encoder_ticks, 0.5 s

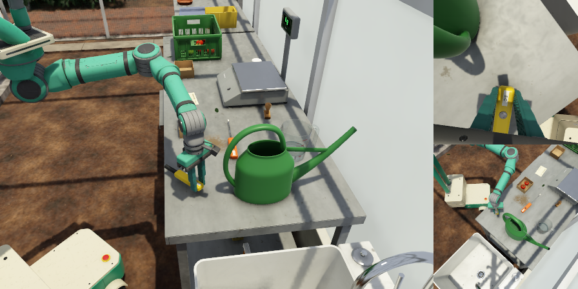R joints 34 96 100 87 85 80 -27, 247 -630 949, 2 -2 -100, -100 6 -2, 31. Camera -404 -1224 1826, 62 48 -62, 61 -79 0
2432,3143,3184,3042,3012,2958,1743,31

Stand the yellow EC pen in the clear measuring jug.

2344,3273,3149,3188,3085,2951,1542,0
